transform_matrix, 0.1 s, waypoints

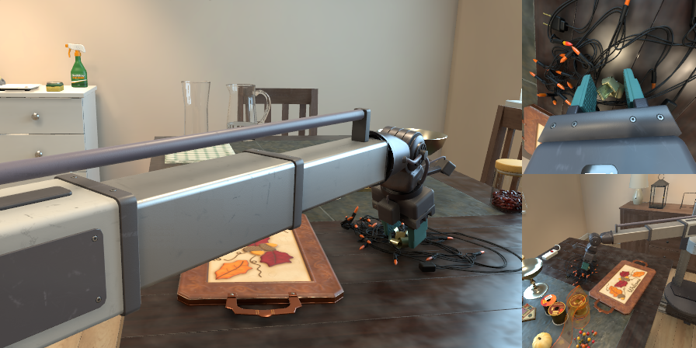R 615 -676 792, 32 -30 -90, -86 -48 -15, 44. Camera -188 -254 1112, 95 -18 -24, -18 -98 2
matrix: 0.387 -0.865 0.320 0.615 -0.824 -0.480 -0.300 -0.676 0.413 -0.147 -0.899 0.792; gripper: 0.044

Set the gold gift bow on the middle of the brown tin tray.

matrix: 0.388 -0.865 0.319 0.615 -0.825 -0.480 -0.297 -0.676 0.410 -0.148 -0.900 0.814
